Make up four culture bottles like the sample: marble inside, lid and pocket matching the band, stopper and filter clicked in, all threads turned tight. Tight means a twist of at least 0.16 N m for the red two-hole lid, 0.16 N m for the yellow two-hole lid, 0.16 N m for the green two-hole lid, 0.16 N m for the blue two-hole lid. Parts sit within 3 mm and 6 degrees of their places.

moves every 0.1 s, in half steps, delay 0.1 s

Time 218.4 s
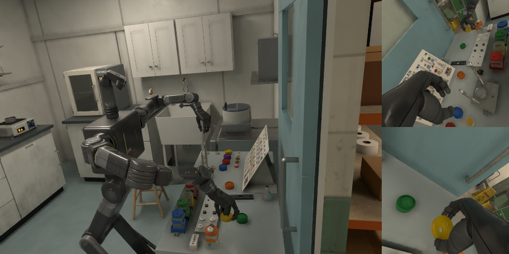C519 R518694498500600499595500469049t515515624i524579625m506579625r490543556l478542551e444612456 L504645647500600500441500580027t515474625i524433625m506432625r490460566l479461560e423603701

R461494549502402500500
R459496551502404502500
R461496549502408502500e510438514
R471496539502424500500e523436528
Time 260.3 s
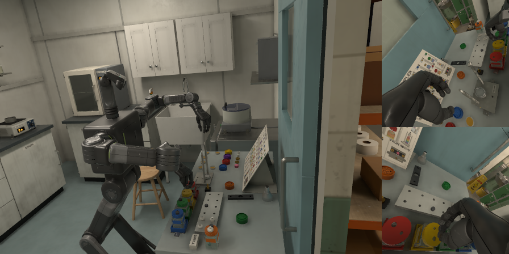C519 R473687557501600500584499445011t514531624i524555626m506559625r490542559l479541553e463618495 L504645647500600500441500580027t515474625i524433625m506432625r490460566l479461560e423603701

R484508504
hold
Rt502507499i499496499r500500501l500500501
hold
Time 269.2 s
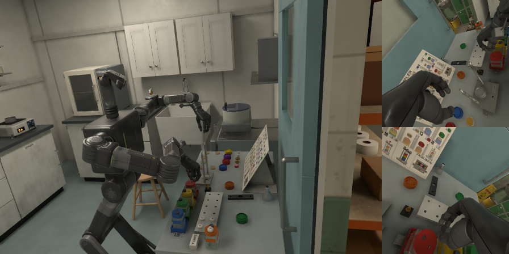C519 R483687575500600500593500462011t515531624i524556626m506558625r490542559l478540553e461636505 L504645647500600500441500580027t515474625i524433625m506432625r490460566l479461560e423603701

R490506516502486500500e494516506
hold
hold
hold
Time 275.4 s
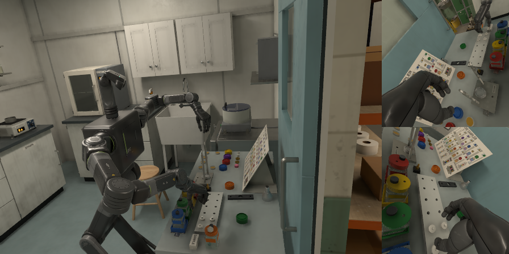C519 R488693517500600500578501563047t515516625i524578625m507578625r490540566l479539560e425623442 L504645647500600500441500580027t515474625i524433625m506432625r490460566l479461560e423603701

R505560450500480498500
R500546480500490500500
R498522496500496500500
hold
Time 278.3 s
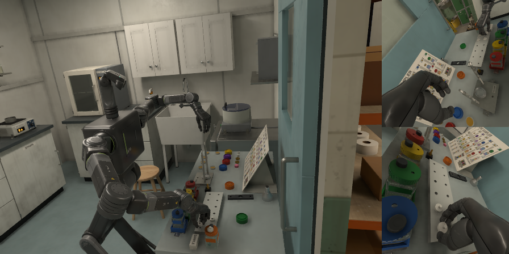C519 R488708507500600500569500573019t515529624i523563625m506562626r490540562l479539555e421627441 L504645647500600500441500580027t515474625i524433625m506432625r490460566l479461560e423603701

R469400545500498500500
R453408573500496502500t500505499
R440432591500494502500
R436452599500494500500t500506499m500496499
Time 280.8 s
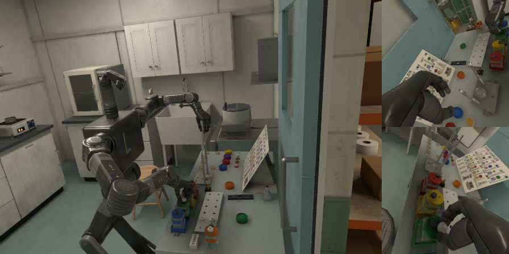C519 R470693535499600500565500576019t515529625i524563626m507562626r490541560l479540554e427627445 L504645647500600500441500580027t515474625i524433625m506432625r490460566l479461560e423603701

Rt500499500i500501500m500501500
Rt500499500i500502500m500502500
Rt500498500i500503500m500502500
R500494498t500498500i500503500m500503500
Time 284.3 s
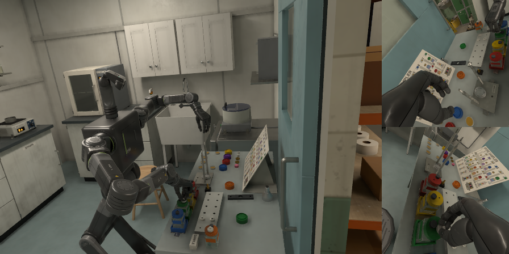C519 R470691535499600499565501576004t514537624i524557625m506555623r490540560l479540554e427626445 L504645647500600500441500580027t515474625i524433625m506432625r490460566l479461560e423603701

Rt500484500i500513500m500515501
R500492498t500494500m500507500r500500502
R500482498r500500502
R504470496
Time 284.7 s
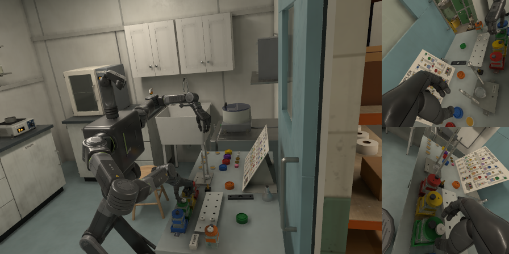C519 R470691535499600500565501576047t515516624i524577626m506578626r490540565l479539559e427626445 L504645647500600500440500580027t515474625i524433625m506432625r490460566l479461560e423603701

R518472488500498498500e504470496
R538482479500496500500e506468496
R567498463500494500500
R589512452500490500500
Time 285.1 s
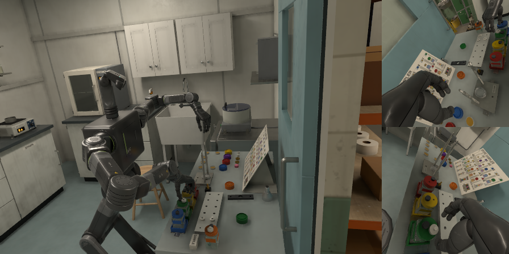C519 R474686533500600500564500577047t515516624i524578626m506578625r490540566l479539559e428621444 L504645647500600500441500580027t515474625i524433625m506432625r490460566l479461560e423603701

R603526444500488500500
R605536442500488500500
R593552450500490500500
R573566461500492498500
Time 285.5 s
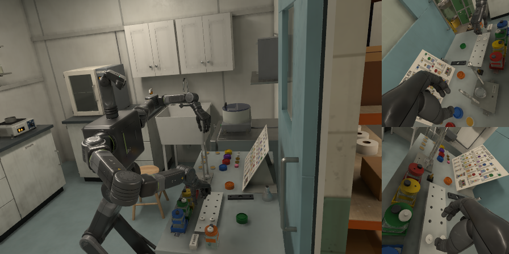C519 R493690524499600500558501581047t515516624i524578626m506578625r490540566l479539559e432619447 L504645647500600500441500580027t515474625i524433625m506432625r490460566l479461560e423603701

R543566475
R518552486500498498500
R504528494
hold
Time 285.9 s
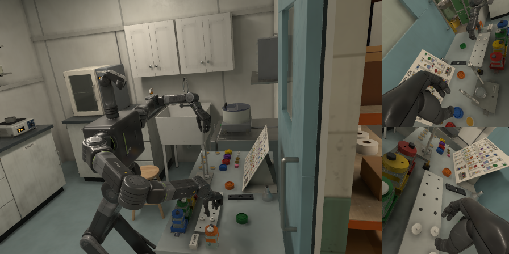C519 R504703518499600500555500583047t515516624i524578626m506578625r490540566l479539559e436627451 L504645647500600500441500580027t515474625i524433625m506432625r490460566l479461560e423603701

hold
hold
hold
R498512500t500503500i500496500m500497500
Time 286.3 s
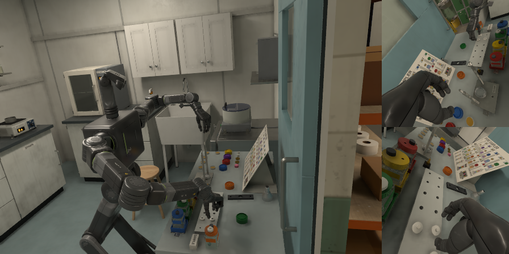C519 R504704518500600500555500584047t515516624i524578626m506578625r490540566l479539559e436628452 L504645647500600500441500580027t515474625i524433625m506432625r490460566l479461560e423603701

R498524500t500506500i500494500m500495500e504508506
R496534500i500494500e504514508
R498534498t500505500i500494500m500495500e504514508
R496530498t500504500i500494500m500495500
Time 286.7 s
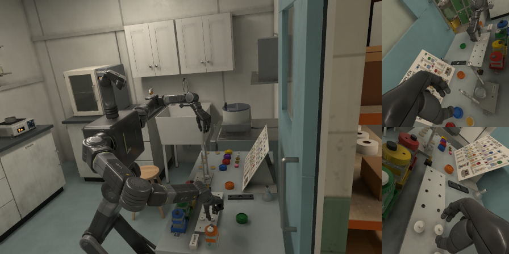C519 R504709518500600500555500584036t515521624i524572626m506573625r490540566l479539559e436629453 L504645647500600500441500580027t515474625i524433625m506432625r490460566l479461560e423603701

R498520498t500504500i500494500m500495500
R500508498t500504500i500494500m500495500
Rt500505500i500494500m500495500
Rt500505500i500493500m500495500
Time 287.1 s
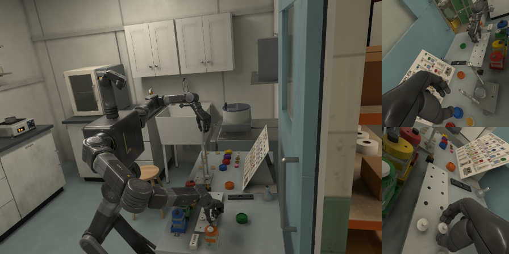C519 R504712518500600500555500583026t515525625i524565626m506567625r490540566l479539559e437632454 L504645647500600500441500580027t515474625i524433625m506432625r490460566l479461560e423603701

Rt500505500i500493500m500495500
Rt500500499i500498499m500495500
Rm500495500
Rt501506498i499495498m500499499
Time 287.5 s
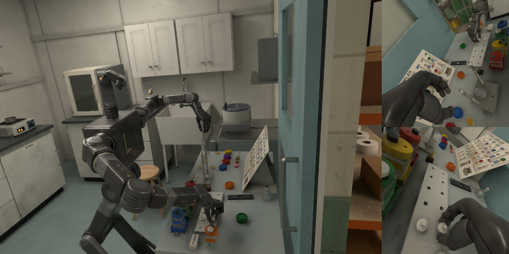C519 R504712518500600500555500583020t515526625i524561626m506562626r490540566l479539559e437632454 L504645647500600500441500580027t515474625i524433625m506432625r490460566l479461560e423603701

Rt501513498i499493499m500499499r500500498l500500498
Rt501517496i498491498m500497497r500500497
Rt501515497m500495498l501500497
R498500500r500500497
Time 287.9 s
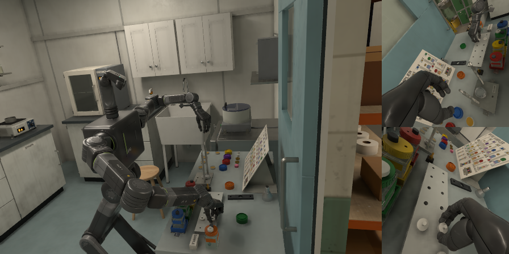C519 R503712518500600500555500583018t514529624i524560626m506562625r490540564l479539558e436632454 L504645647500600500441500580027t515474625i524433625m506432625r490460566l479461560e423603701

R498496500t502511498i499493498m500495499r500500497l501501498
R500490500t502510498m500496499l500500498
R500476498t502509498i499494498m500497499r500500497l500500498
R498456500l500500498
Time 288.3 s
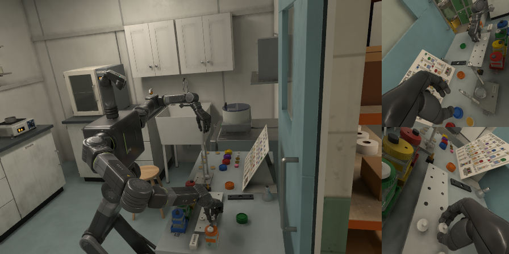C519 R503711518500600500555500584018t514528625i524560626m506562625r490540561l479540555e436631454 L504645647500600500441500580027t515474625i524433625m506432625r490460566l479461560e423603701

R488426514500494498500t502508498r500501498l500501498
R475404536500488500500
R455408563500480500500i499495499e510452496
R438426587500472500500m500498499r499501500e520462508
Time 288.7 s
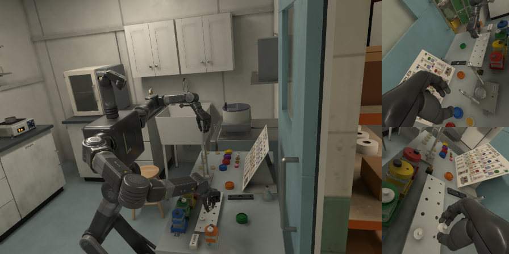C519 R500697523500600500551500586018t514528625i524560626m506562625r490541559l479541553e436625451 L504645647500600500441500580027t515474625i524433625m506432625r490460566l479461560e423603701

R426450605500466500500t502508499e532472523
R424466610500464502500l500500501
R424476606500466502500
R430480599502468500500
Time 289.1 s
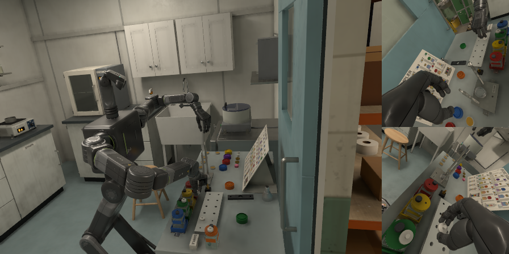C519 R486687544500600499530501596018t515528625i524560626m506562625r490542559l478541553e442619455 L504645647500600500440500580027t515474625i524433625m506432625r490460566l479461560e423603701

R444492575502474500500
R463504549502482500500
R482508522
hold
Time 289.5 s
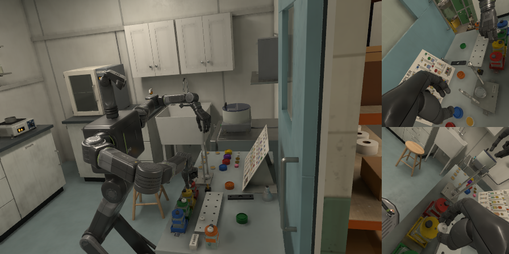C519 R476687558500600500514500599018t515528625i524560626m506562625r490542559l478541554e448620462 L504645647500600500441500580027t515474625i524433625m506432625r490460566l479461560e423603701

hold
Rt502507498
hold
R500504500r500500501
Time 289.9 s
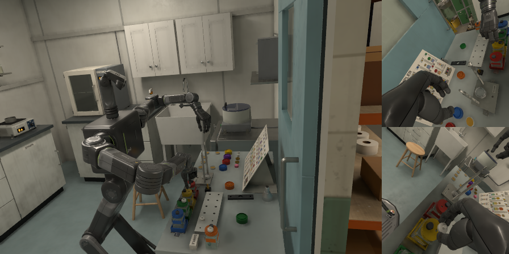C519 R476687558500600500514500599018t515528625i524560626m506562625r490542559l478541554e448621463 L504645647500600500441500580027t515474625i524433625m506432625r490460566l479461560e423603701

R500514500500500502500
R500520500
R500518498
R500514498e504500506
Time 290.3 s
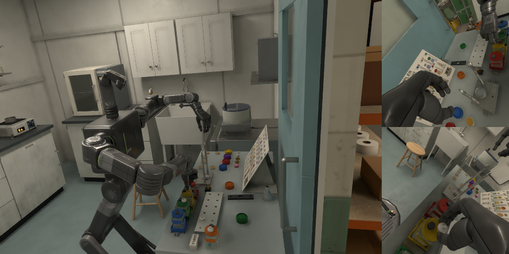C519 R476690558499600500514500599018t515528625i524560626m506562625r490542560l478541554e448622463 L504645647500600500441500580027t515474625i524433625m506432625r490460566l479461560e423603701

R500510498l501500501e504498504
R500508498
R498506498
R498504498
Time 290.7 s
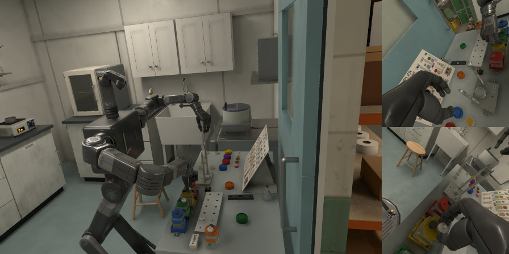C519 R476692558499600500514500599018t515528625i524560626m506562625r490542560l479541555e449623464 L504645647500600500441500580027t515474625i524433625m506432625r490460566l479461560e423603701

hold
hold
hold
R500500498t500503499i499498499m500499499
R500504498t501500500i500499500m500499500
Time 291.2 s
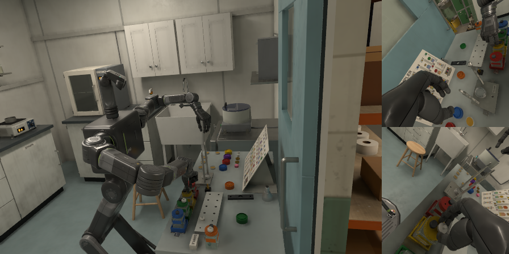C519 R476693558499600500514500599018t515528625i524560626m506562625r490542560l479541555e449623464 L504645647500600500441500580027t515474625i524433625m506432625r490460566l479461560e423603701

Rt500499500i500501500m500501500
R498500498t500499500i500502500m500502500
R498496498t500498500i500503500m500503500
R498494498t500497500i500503500m500504500
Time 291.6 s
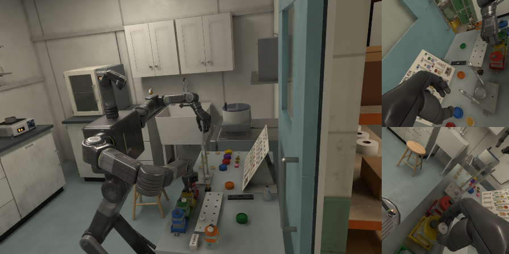C519 R476693558499600500514500599022t515526625i524562626m506564625r490542560l479541555e449624464 L504645647500600500441500580027t515474625i524433625m506432625r490460566l479461560e423603701

R500486498t500496499i500509499m500505500r500500502l500500502
R500478498t500499500i499507499l500499503
R502480498i499505499l500498503
Rr500500502l500499503
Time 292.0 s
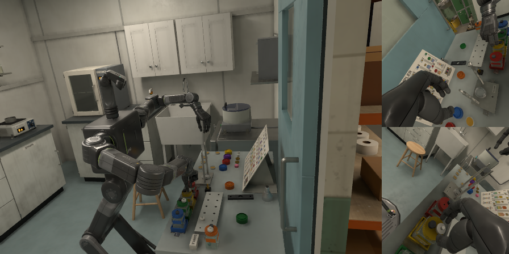C519 R476691558499600500514500599031t515523624i524570626m506569625r490542562l478540557e449622464 L504645647500600500441500580027t515474625i524433625m506432625r490460566l479461560e423603701

Rt500501500i500499500r500500502
Rr500500502
Rl501500501
R498500498t500506500i500495500m500495500r500499502
R498502498i500495500
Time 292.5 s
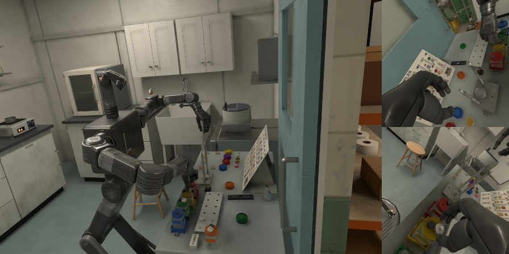C519 R477690558499600500514500599030t515524625i524569625m506569625r490541565l478539560e449622464 L504645647500600500441500580027t515474625i524433625m506432625r490460566l479461560e423603701

Rt500506500i500495500m500495500
Rt500505500i500495500m500495500
Rt500505500i500495500m500495500
Rt500505500i500494500m500495500
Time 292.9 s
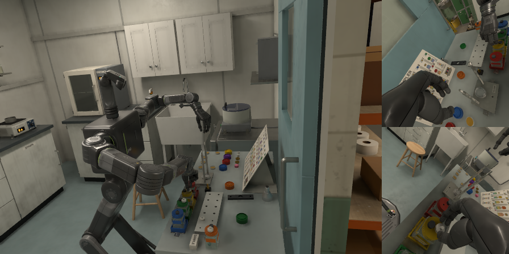C519 R477690558499600500514500599016t515531625i524562626m506562625r490541566l479539560e449622464 L504645647500600500441500580027t515474625i524433625m506432625r490460566l479461560e423603701

Rt500505500i500494500m500495500
Rt500505500i500494500m500495500
R498502500t500506500i500494500m500495500
R498506498t500501500i500494500m500495500
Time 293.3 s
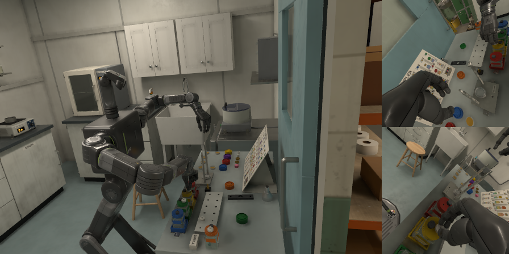C519 R477690558499600500514500599004t515536625i524555626m506556625r490541566l479539560e449622464 L504645647500600500441500580027t515474625i524433625m506432625r490460566l479461560e423603701

R498512498t500500499m500495500
R498518498t500508497i499496498m500499499l500500499
R496526496t501515495i498495497m500497498r500500497l500500497
R496534494t502520494i498494497m499497498l501500497
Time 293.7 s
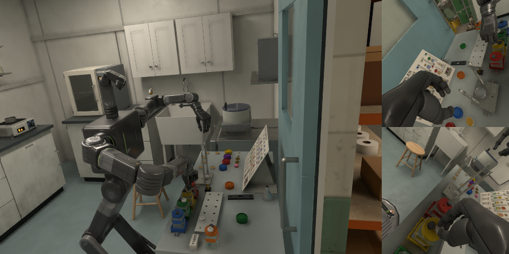C519 R477691559500600501514499599002t515535625i524552626m506551624r490540566l479539559e449623464 L504645647500600500441500580027t515474625i524433625m506432625r490460566l479461560e423603701

R496536494t502519494r500500497
Rr500500497l501501497
R496534496m500497499
hold
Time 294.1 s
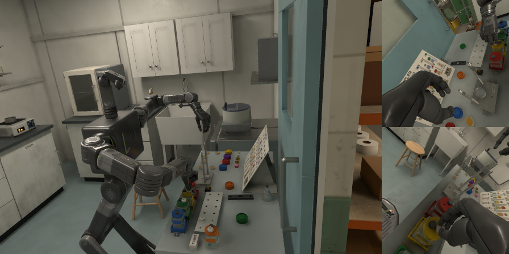C519 R476691558501600501514499599001t514536625i524553626m505551623r490540562l479540556e448623464 L503645647500600500441500580027t515474625i524433625m506432625r490460566l479461560e423603701

Rr500501497l500500498
R498530496t502514496i498494498m500498499r500500498
R498516496t501505499i499498499m500499500r500500499l500500499
R500500498t500499500i500501500m500501500r500500502l500500501
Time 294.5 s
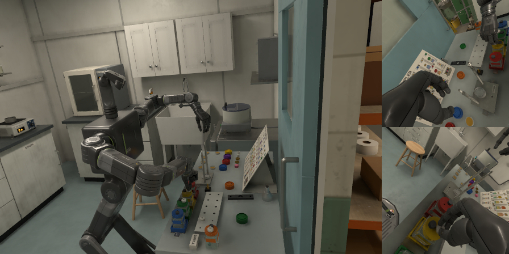C519 R476691558500600500514500599001t514536625i524553626m506551623r490541559l479540553e448623464 L504645647500600500441500580027t515474625i524433625m506432625r490460566l479461560e423603701

R502496498t500498500i500501500m500501500r500500502
Rt500497500i500502500m500502500
R500496498t500497500i500503500m500503500
R498494498t500494500i500508500m500507501r500500501l501500501
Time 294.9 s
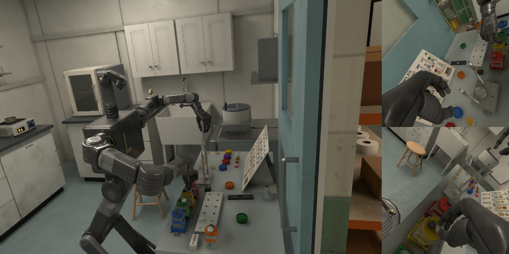C519 R477691558499600500514500599005t514534625i524555626m506553624r490540561l478540555e449623464 L504645647500600500440500580027t515474625i524433625m506432625r490460566l479461560e423603701

R498480498t500490500i500513500m500513501r500500502l500500502
R500470494t500487499i500516499m500517501l500500503
R506472480t501485500i500516500m500518501r500500502l500500502
R515486458500498500500t501491500i500511500r500500502l500500502e486484480
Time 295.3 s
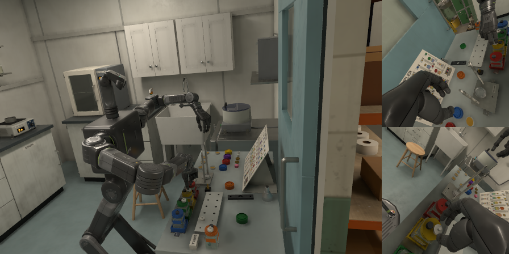C519 R477687558499600500514500599030t514523624i524569625m506568625r490540563l478540557e448621463 L504645647500600500441500580027t515474625i524433625m506432625r490460566l479461560e423603701

R527504429500494500500m500507500r500500502
R536520405500494500500r500500502
R542532389500494500500l500499501
R542538387500492500500r500500501
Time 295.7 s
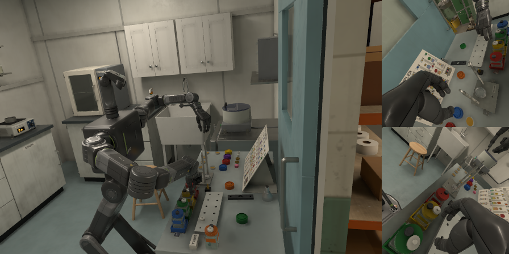C519 R483689543499600500511500599046t515516625i524578626m506577625r490540565l478540558e443621457 L504645647500600500441500580027t515474625i524433625m506432625r490460566l479461560e423603701

R540548395500492500500
R534556411500494500500l501500501
R521556440e490526500
R513548468e500518506
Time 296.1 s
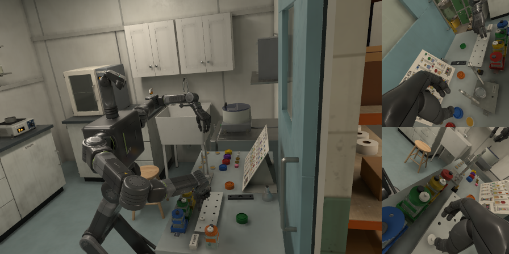C519 R490699523499600500507500600046t515516625i524578626m506577625r490540566l479539559e436627452 L504645647500600500441500580027t515474625i524433625m506432625r490460566l479461560e423603701

R504528490498498498500e502510506
R500510496
hold
hold
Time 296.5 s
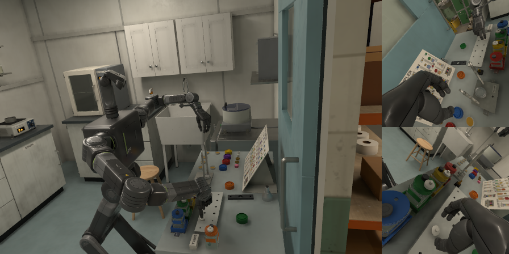C519 R491704521500600500506500600046t515516625i524578626m506577625r490540566l479539560e436630453 L504645647500600500441500580027t515474625i524433625m506432625r490460566l479461560e423603701

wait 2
R498512498502500500500t500505500i500494500m500496501
R498526498
R496536498t500505500i500494500m500495500
R498534500t500505500i500494500m500494500
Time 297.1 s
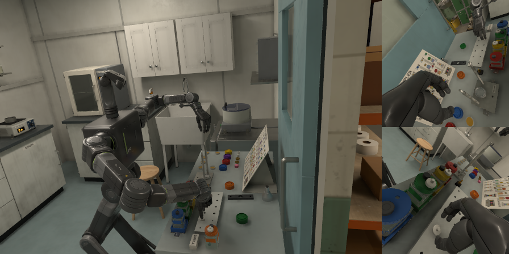C519 R491706521500600500506500600040t515519625i524573626m506575626r490540566l479539560e436632453 L504645647500600500441500580027t515474625i524433625m506432625r490460566l479461560e423603701

R498528500t500505500i500494500m500494500
R498520500t500505500i500494500m500495500
Rt500505500i500493500m501494500
R500502498t500505500i500494500m501494500
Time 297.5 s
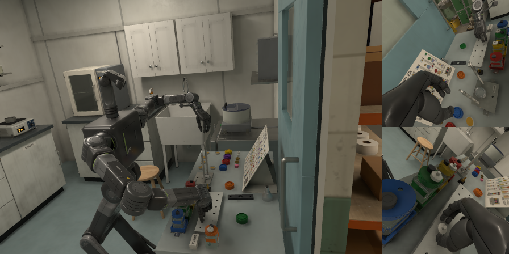C519 R491712521500600500506500600028t515525625i524566626m506568626r490540566l479539560e436635455 L504645647500600500441500580027t515474625i524433625m506432625r490460566l479461560e423603701

Rt499506500i500493500m500495500
Rt499506500i500493500m500494500
Rt499501499i499498499m500494499
Rt500506498i499496498m500498498l500500499
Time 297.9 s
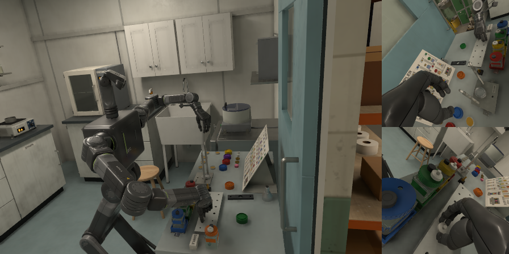C519 R491712521500600500506500600019t515527625i525561627m506563626r490540566l479539560e436635455 L504645647500600500441500580027t515474625i524433625m506432625r490460566l479461560e423603701

Rt501512497i498495498m499497498r500500498l500500498
Rt502518496i499493498m499496498r500500497l500500497
Rm500495498
R498498500t502513497r500500497l501501497
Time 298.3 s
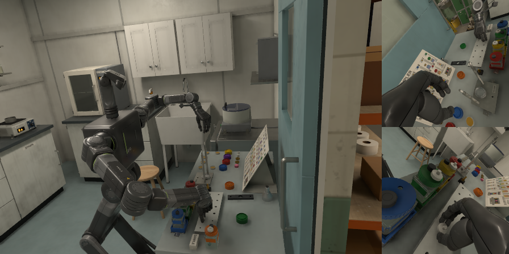C519 R491712521500600500506500600018t515528625i524560626m506562625r490540564l479539558e436635455 L504645647500600500441500580027t515474625i524433625m506432625r490460566l479461560e423603701

R498494500t501511497i499493498m500495498r500500497
R498484498t501510497i499494498m500496498l501501498
R500468498t501509498r500500497l500500498
R498442508500496500500t501509498i498495498m500497499l500500498e506466490
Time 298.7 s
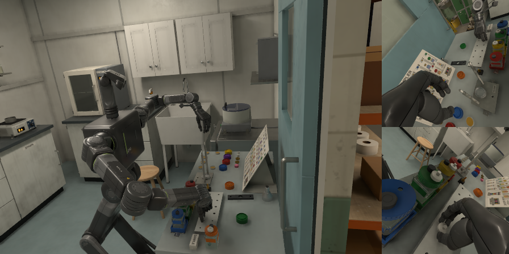C519 R491711521500600500506500600018t515528625i525560626m506562625r490540561l479540555e435635454 L504645647500600500441500580027t515474625i524433625m506432625r490460566l479461560e423603701

R491414526500490500500t501508498r500501498e514452492
R483402554500478500500l500501499e526452507
R476410584500466500500i499495499r499502499e541464529
R470432607500456500500r499501500e557476551
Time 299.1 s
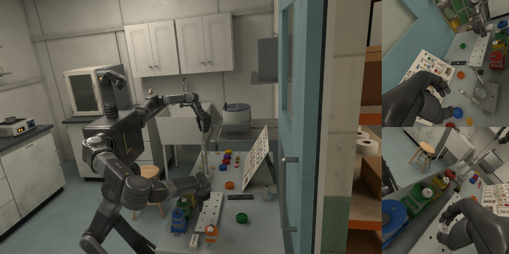C519 R490697526500600500499500600018t515528625i524561626m507562625r491541559l479540553e438627453 L504645647500600500441500580027t515474625i524433625m506432625r490460566l479461560e423603701

R466452621502452500500l500500501e567488571
R463464625502450500500r500500501e568492585
R463468627500450500500
R465474623500452500500
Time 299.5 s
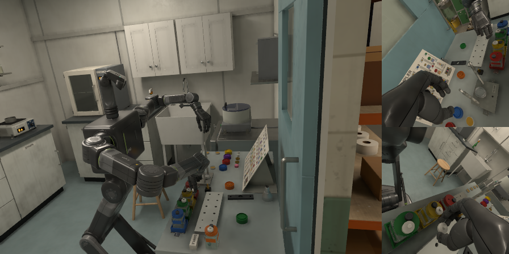C519 R483686550500600501467499594018t515528625i524561626m507562625r490542559l478541553e450623466 L504645647500600500440500580027t515474625i524433625m506432625r490460566l479461560e423603701

R464484621502452500500
R470502599502460500500
R479522566500474500500e520512574
R489526530500488500500
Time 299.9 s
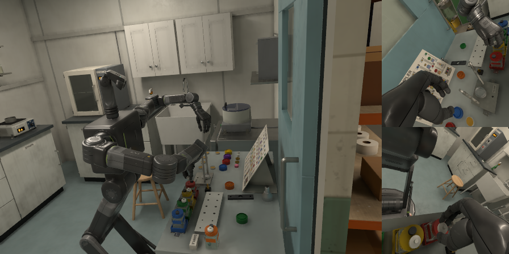C519 R477683573500600501439499579018t515528625i524561626m507562625r490542559l478541554e460625488 L504645647500600500441500580027t515474625i524433625m506432625r490460566l479461560e423603701

R496514508t502507498
hold
hold
Rm500498499
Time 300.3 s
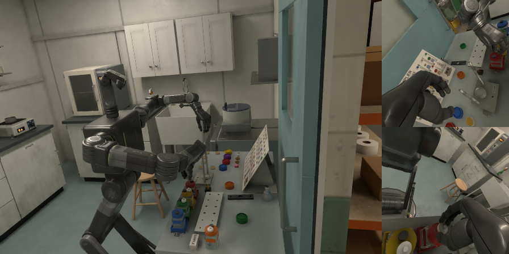C519 R476687577500600500435499576019t516528624i524561626m507562625r490542559l478541554e461626493 L504645647500600500441500580027t515474625i524433625m506432625r490460566l479461560e423603701

hold
hold
R498510498
R498522498
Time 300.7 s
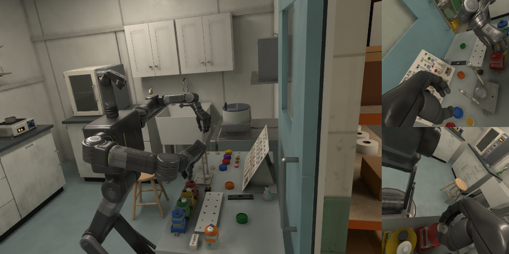C519 R476687578500600500435499576019t516528624i524561626m507562625r490542559l478541554e461626493 L504645647500600500441500580027t515474625i524433625m506432625r490460566l479461560e423603701

R498524500
R498516500
R498510500500500498500t500507499
R498508498
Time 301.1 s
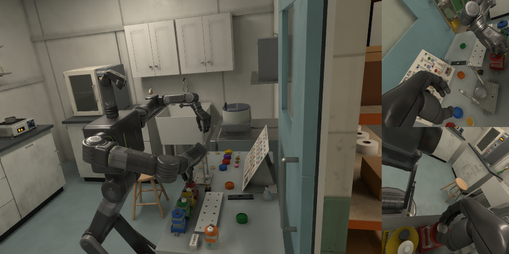C519 R475691578500600500435499576019t516528624i524561626m507562625r490542559l478541554e461629493 L504645647500600500441500580027t515474625i524433625m506432625r490460566l479461560e423603701

R498506498
R498506498
hold
hold
